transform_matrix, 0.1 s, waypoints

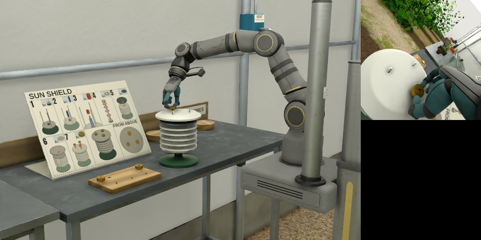R 469 205 1027, 0 0 -100, -15 99 0, 12, tips 14 21 90, 14 56 91, 5 36 62. Base. Camera -686 1350 1355, 68 -70 -22, -72 -70 0
matrix: -0.988 -0.152 0.003 0.469 -0.152 0.988 -0.001 0.205 -0.003 -0.002 -1.000 1.027; gripper: 0.012; thumb: 0.014 0.021 0.090; index: 0.014 0.056 0.091; middle: 0.005 0.036 0.062
base: 0.000 0.000 0.000

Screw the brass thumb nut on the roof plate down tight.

matrix: -0.999 -0.046 0.004 0.470 -0.046 0.999 -0.002 0.204 -0.004 -0.003 -1.000 1.026; thumb: 0.014 0.022 0.090; index: 0.014 0.054 0.091
base: 0.001 -0.001 0.000
